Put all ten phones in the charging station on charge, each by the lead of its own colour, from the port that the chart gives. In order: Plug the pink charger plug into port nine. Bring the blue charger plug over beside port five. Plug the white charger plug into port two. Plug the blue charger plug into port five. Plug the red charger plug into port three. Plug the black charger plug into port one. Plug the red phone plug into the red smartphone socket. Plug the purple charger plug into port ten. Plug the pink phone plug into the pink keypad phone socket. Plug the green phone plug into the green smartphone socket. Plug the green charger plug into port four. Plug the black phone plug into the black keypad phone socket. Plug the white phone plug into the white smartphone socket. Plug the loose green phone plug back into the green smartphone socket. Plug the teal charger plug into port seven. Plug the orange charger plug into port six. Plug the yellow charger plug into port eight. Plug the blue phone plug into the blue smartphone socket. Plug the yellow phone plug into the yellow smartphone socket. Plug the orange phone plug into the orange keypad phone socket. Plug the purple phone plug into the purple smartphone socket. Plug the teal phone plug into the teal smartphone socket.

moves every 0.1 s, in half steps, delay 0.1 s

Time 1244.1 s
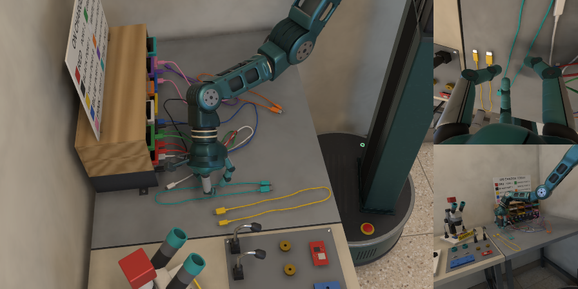C552 R484756414510599492516506598040t500483653i543525658m484509653e534695476

Ri507504500
Ri507504500
Ri507504500
Ri506503499
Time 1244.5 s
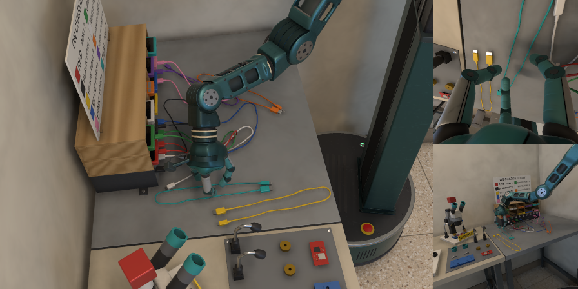C552 R484756414510599492516506598047t500482653i551530658m484509653e534695476

hold
Ri504502499
Ri504502499
Ri504502499
Ri504502499
R500502500i504502499
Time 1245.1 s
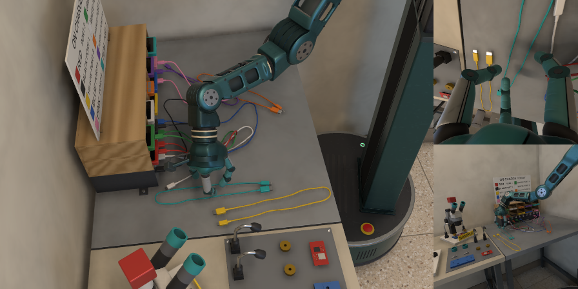C552 R484756414510599492516506598052t500482653i559534657m484509653e534695476

R500506500i504502499
R500510500i503502499
R500514500i503502499
R500514500i503502499
